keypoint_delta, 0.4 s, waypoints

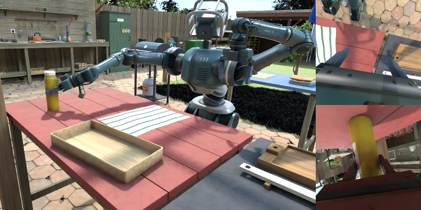R -532 321 1157, -91 41 -10, 11 0 -99, 59. L 323 182 964, 0 100 0, 71 0 -71, 110. Base. Camera 1222, 1 31 95, 100 -4 0

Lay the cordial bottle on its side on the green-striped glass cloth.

R501461499501502490499502510 L500500500
